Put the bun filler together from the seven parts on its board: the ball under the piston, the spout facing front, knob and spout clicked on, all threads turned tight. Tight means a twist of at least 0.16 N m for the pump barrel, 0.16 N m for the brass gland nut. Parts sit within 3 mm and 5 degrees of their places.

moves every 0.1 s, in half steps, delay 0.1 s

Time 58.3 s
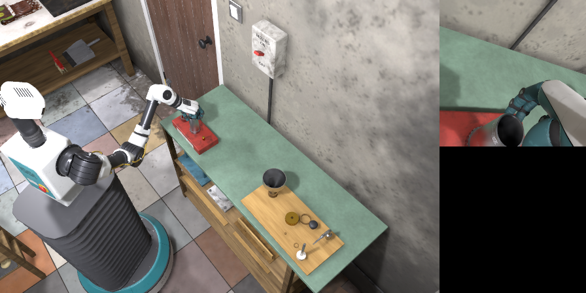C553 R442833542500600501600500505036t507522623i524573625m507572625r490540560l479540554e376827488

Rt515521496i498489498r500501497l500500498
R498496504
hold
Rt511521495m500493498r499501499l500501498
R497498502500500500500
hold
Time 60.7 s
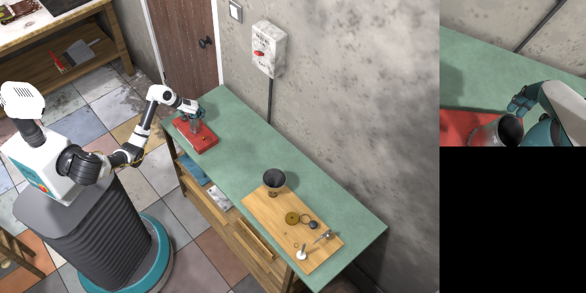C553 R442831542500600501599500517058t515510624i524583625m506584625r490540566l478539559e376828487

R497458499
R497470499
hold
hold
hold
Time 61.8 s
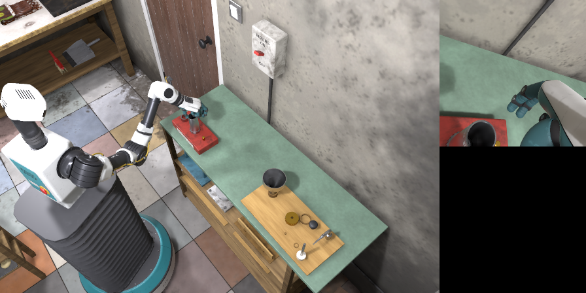C553 R448824535501600500599499514058t515510624i524583625m506584625r490540566l479539560e383824483

B486455472
B484452470
B484452470
B485454471
B487457473
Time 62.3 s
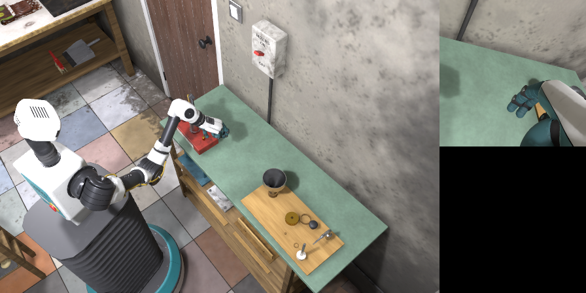C553 R473824503500600501600500504058t515510624i524583625m506584625r490540566l479539560e402825459

B489463477
B490470481
B493478487
B496487492
hold
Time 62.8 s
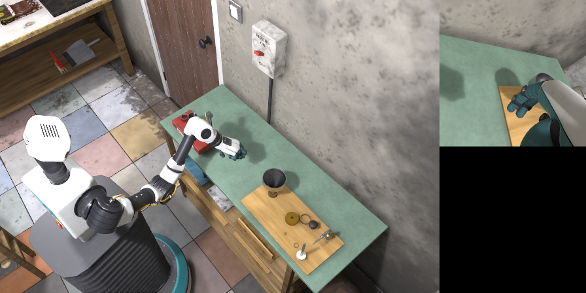C553 R489824477500600501600500496058t515510624i524583625m506584625r490540566l479539560e415824439

hold
hold
hold
hold
hold
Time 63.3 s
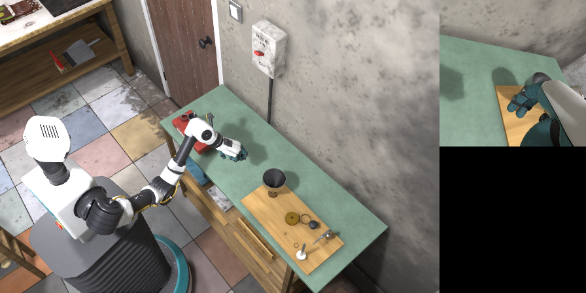C553 R490824476501600500600499496058t515510624i524583625m506584625r490540566l479539560e416824437

hold
hold
hold
hold
R508498479504508495500t500506500i500495500m500496500
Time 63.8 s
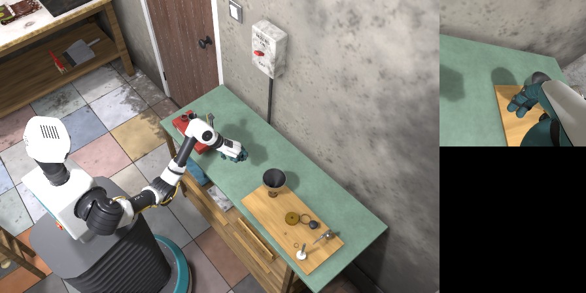C553 R490824476500600501600500496058t515510624i524583625m506584625r490540566l479539560e416824437

R521498457508516493500t500513500i500488500m500488500
R534500433513526490500i500488500
R541500421515530486500t500502500i500497500m500496500
R543502416515532486500t500504500i500498500m500499500r500500499l500500499
R544502415515534486500t500501500i500497500m500496500r499500500l500499500
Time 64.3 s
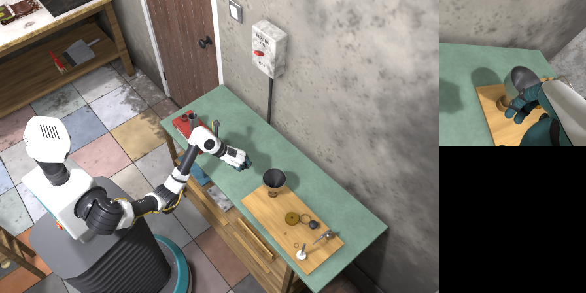C553 R497825464508599508598494480036t515522624i524572625m506573625r490540566l479539560e420829429

R544502415517534485500t500503500r499500500l500499500
R544502415516534483500t500502500i500498500m500499500r500501500l500500501
R543502416515534486500t501511498i499495499m500496499r500501498l500501498
R544502415515534486500t500502500i500498500m500499500r501500500l500501500
R544500415515534486500t500508499i500495499m500495499r500500498l500500498
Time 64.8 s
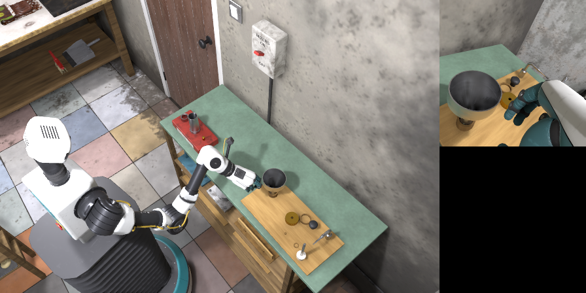C553 R509826443524596517586487451029t515525624i523569625m506570625r490541566l479539560e428835409

R544500415516534483500t499495502i501502501m500501501r500499501l500500501
R543502416517534485500t499496501r500500501
R543502416515534486500
R544502418515534486500t500498500
R544502418515534486500
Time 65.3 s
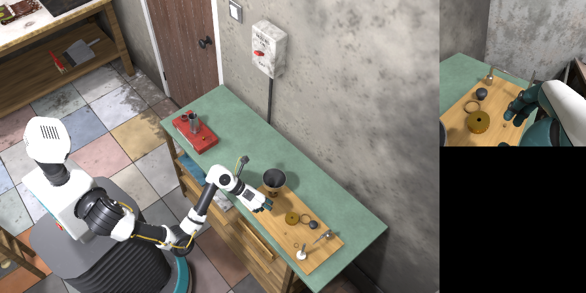C553 R521827421541589520566486427029t515525625i524568626m506569625r490540566l478539559e436834387

R544502418517534485500
R544500415516534483500
R544502418514534485500
R544502418515534486500
R545502419517534485500
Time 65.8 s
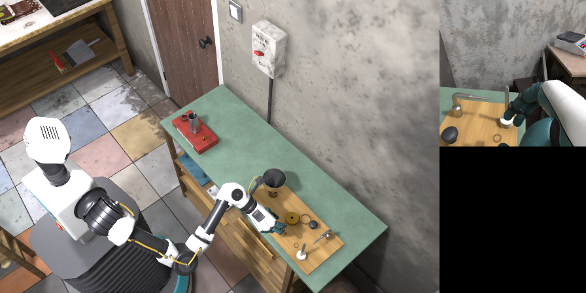C553 R534828400558580517540491409029t515525624i524569626m506569625r490540566l478539560e441828367

R543502420515532486500
R534502433513528487500
R525498452509520492500
R512496474504512495500
hold
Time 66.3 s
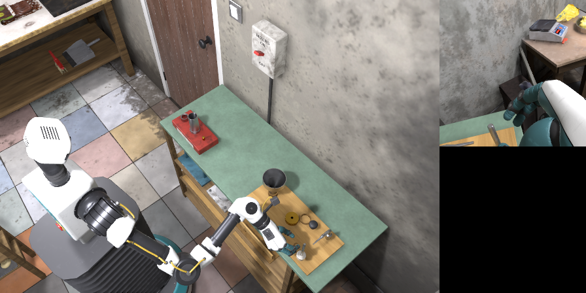C553 R545829382569571511516500401029t515525624i524569626m506569625r490540566l478539560e445820358

hold
hold
hold
R509510504
R519522505
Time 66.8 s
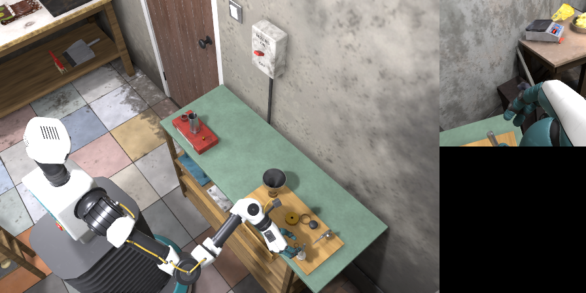C553 R546830381570571509514500401029t515525625i524569626m506569625r490540566l478539560e445821359

R526528508
R527526507
R525524506
R521520504
R510510501
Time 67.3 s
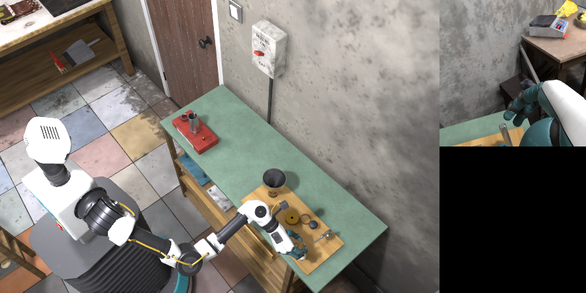C553 R553837382570571509514500401029t515525625i524569626m506569625r490540566l478539560e446823366

hold
R497496499
hold
hold
Rt500506500i500493500m500495500
hold
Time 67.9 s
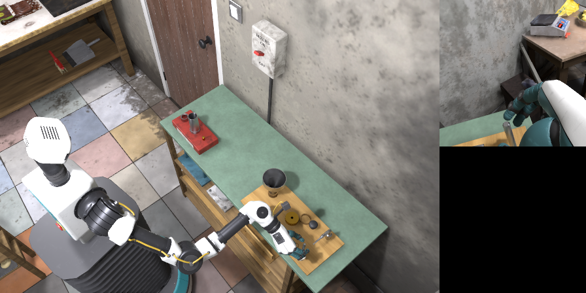C553 R554838382570571509514500401029t515525625i524569626m506569625r490540566l478539560e446823368

Rt500506500i500493500m500495500
Rt500505500i500493500m500495500
Rt500505500i500493500m500495500
Rt500505500i500493500m500495500
Rt500505500i499492499m500495500
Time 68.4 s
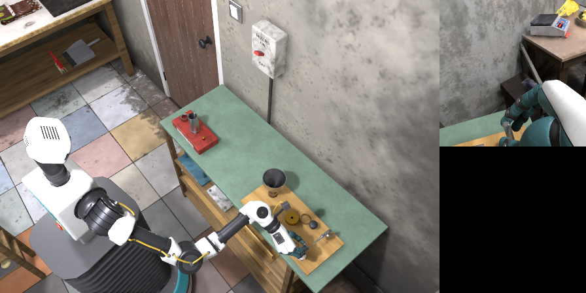C553 R554838382570571509514500401010t515534625i524557626m506560626r490540566l478539560e446823369

Rt500505500m500495500
Rt500500499i499498499m500494500
Rt500500499m500494499
Rt501506498i499496499m500499499
Rt501512497i499494498m500499498r500500498l501500498
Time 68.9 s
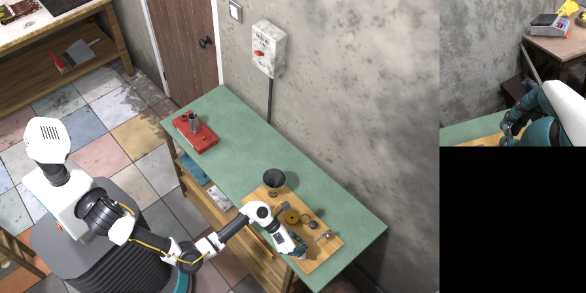C553 R554838382570571509514500401005t515533625i524553626m506554626r490540566l478539560e446823368

Rt501513497r500500497
Rt501510497m500497498l501500497
Rr500500497
Rm500496498r500500497l500500498
Rr500500497l500500498
Rr500500497l500500498
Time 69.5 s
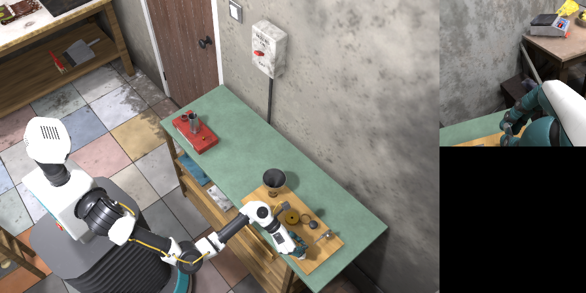C553 R554838382570571509514500401003t515536624i524553626m506556625r490540562l479540556e446823368

Rt501510497r500500497l500501498
Rl500501498
Rr500501498l500501498
R497494499i498494498l500501498
Rt501511497m500496498r500501498
Rr499501499
Ri499493498r499501499l500501499
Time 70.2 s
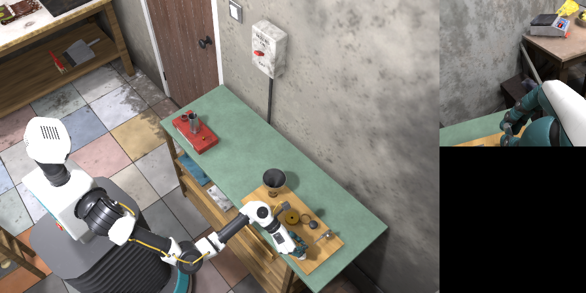C553 R554838382570571509514500401003t515536624i524553626m507556625r490541557l478541552e446823368

hold
hold
R493470504500498500500m499495498r500501499
R489446509500492500500
R476428526499480498500t502512497
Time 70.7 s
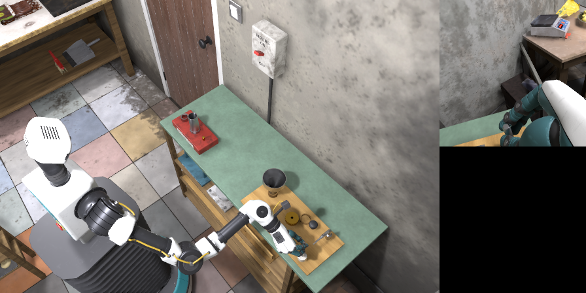C553 R553835383570571510515500401003t514536625i525552626m506556625r490542556l478542551e446823368

R463426543499468498500
R456424555497462499500
R455426557497460499500
R455428557497460499500
R456428559497458499500
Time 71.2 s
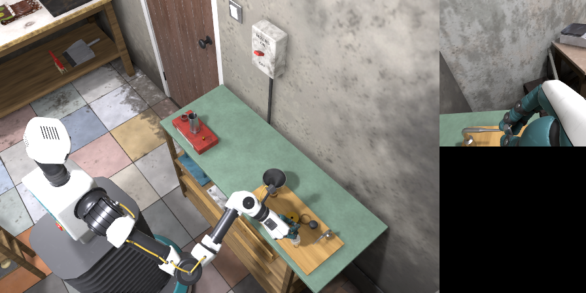C553 R544817395565570528542498409003t514536625i525552626m506556625r490543556l478542551e447818357

R456430559497458499500
R457436561497460499500
R455442565497460499500
R452450568497460499500
R452458571497458499500
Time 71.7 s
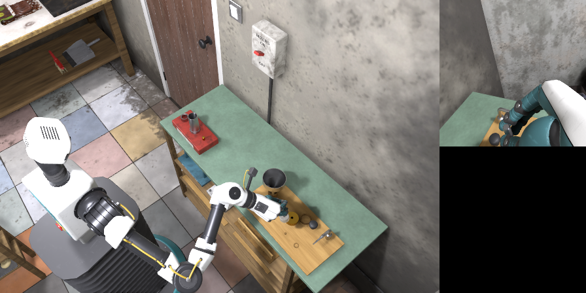C553 R533802411552571547570495429003t514536625i525552626m506556625r490543556l478542551e449805345

R451466574497460499500t503512496
R449472575497460499500
R446480581497460499500
R447488583497460499500
R445494587497460499500
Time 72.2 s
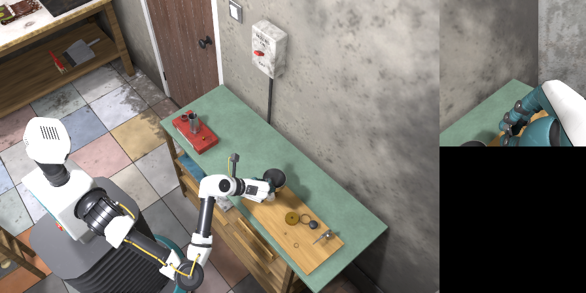C553 R520796430534572560590493458002t515536625i525552626m506556625r490543556l478542551e450807349

R446494584497460499500
R443494583497460499500
R443494583497460499500
R443496583498460497500
R445496582498460497500
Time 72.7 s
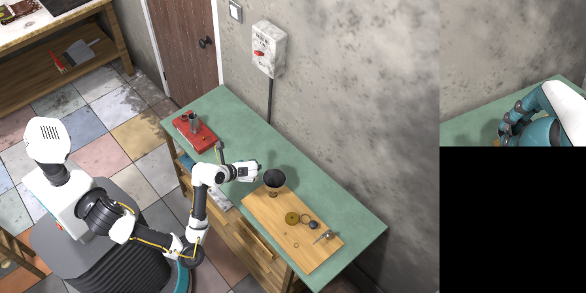C553 R506796451511574566599492492002t515536625i525552626m506555625r490543556l478542551e447823374

R443496583497460499500
R443494583497460499500
R443494583497460499500
R443494583497460499500
R443494583497460499500
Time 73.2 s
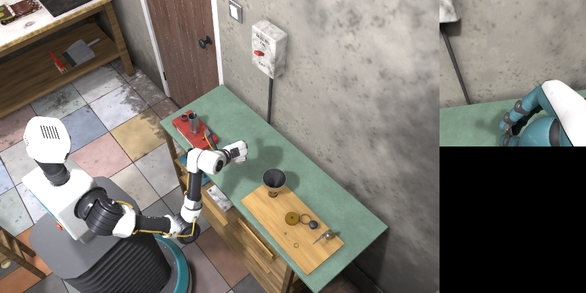C553 R491796472489576564596491527002t515536625i525552626m506555625r490543556l478542551e441828398

R443494583497460499500
R443496583497460499500
R443494583499460498500
R442496582499460498500i497493497m500496498
R441494585496460498500
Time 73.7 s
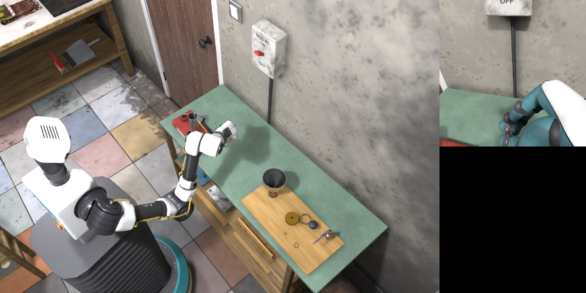C553 R477796494468577555580492559002t515536625i525552626m506555625r490543556l478542551e434825420

R441494585496462498500
R441494585499462498500
R441496585497460499500
R443496583497460499500
R441494585499460498500
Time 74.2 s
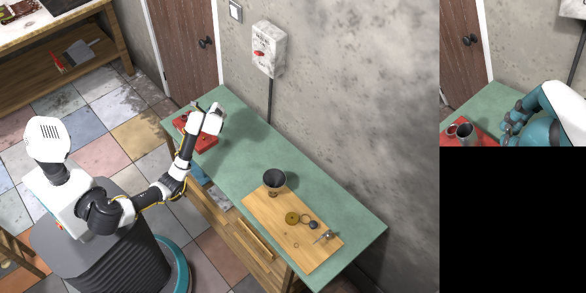C553 R462796515452579538555493583002t515536625i523552626m506555625r490543556l478542551e427816438

R441496585499462498500
R441494585497462499500
R443494583497464499500
R447496579499466498500
R457504561499474498500
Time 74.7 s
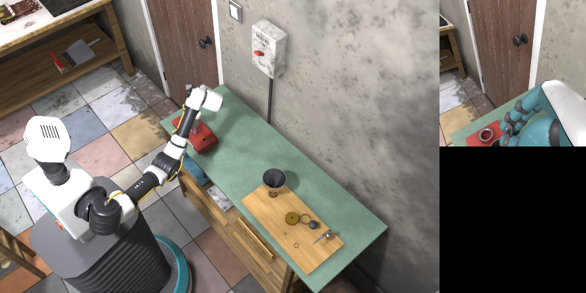C553 R448795536443580518524495597002t515536625i523552626m506555625r490543556l478542551e424799451

R470516539499482498500
R484516517
R494506506502498499500
hold
hold
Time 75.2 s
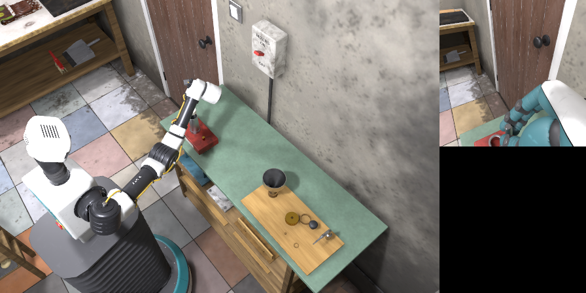C553 R443798543442581511512496599002t515536625i523552626m506555625r490543556l478542551e423789455

hold
hold
hold
hold
R496498500
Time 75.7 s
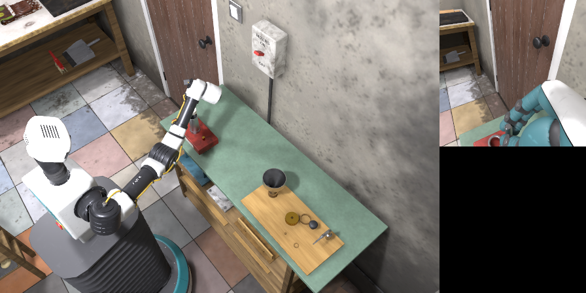C553 R443798543442581511512495599002t515536625i523552626m506555625r490543556l478542551e423789455

Rt501512496i499494498m500496499
hold
R496496498
hold
R496498498497500499500
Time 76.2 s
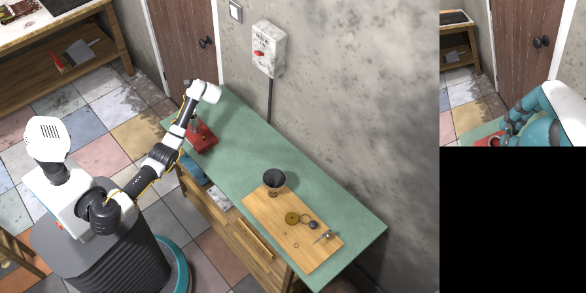C553 R443799543442581511512495599002t515537625i524552626m506556626r490543556l478542551e423790455

R496500500493500500500
R496502500488500500500
R496504500487500501500
R495502499488500500500
R495500499
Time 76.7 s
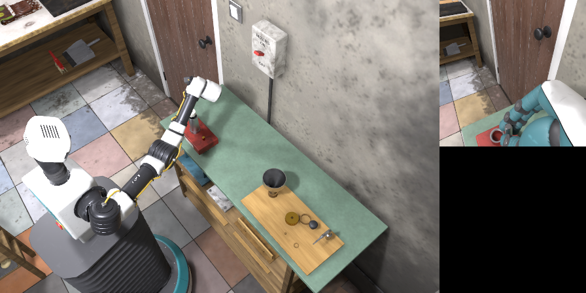C553 R443800543441581505513504599002t515537625i524552626m506556626r490543556l478542551e423786456

hold
hold
hold
R497498499
R497502499499500498500m499495497
R497506499500500496500
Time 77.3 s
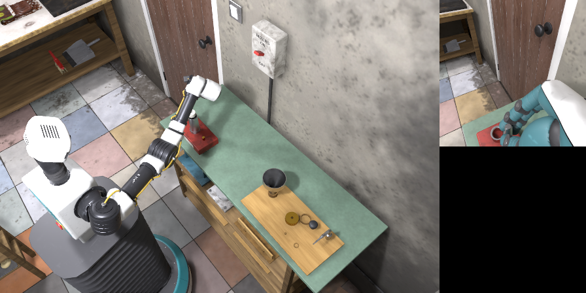C553 R443800543442581503513505599002t515537625i524552626m506556626r490543556l478542551e423784456

R497508499
R495510499
R496510498
R497496499
hold
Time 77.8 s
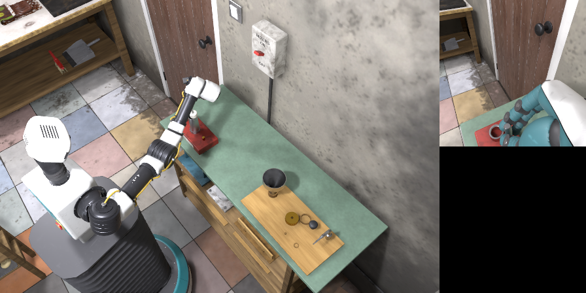C553 R442802543443582503512504599002t515537625i524552626m506555625r490543556l478542551e422786456

hold
hold
hold
hold
R496488498
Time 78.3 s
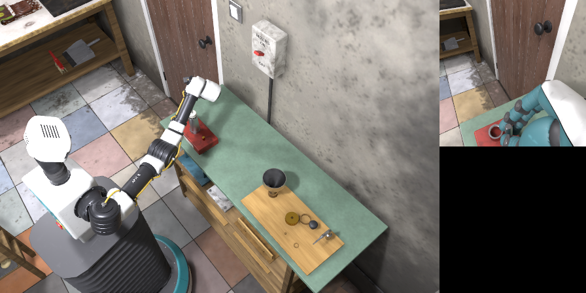C553 R443802543443582503513505599002t515537625i524552626m506556625r490543556l478542551e422785456

R496482498
R497482499
hold
hold
hold
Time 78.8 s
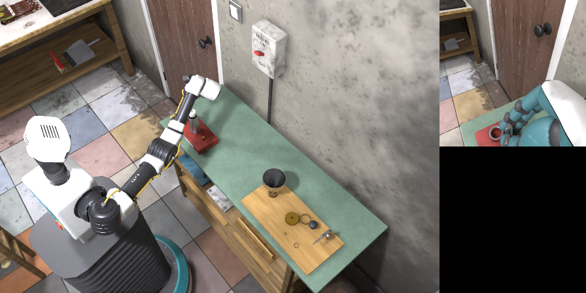C553 R443800543443582503513505599002t515537625i524552626m506556625r490543556l478542551e423784456

R496500498499500498500
R496504498
R495508499497500499500
R495508499
R495508499
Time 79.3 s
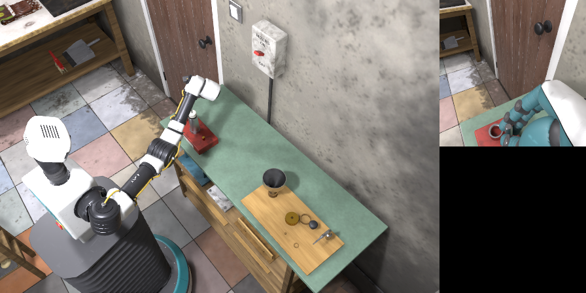C553 R443802543443582502513506599002t515537625i524552626m506556625r490543556l478542551e422784456

R497510499
R497510499
hold
R496500498
hold
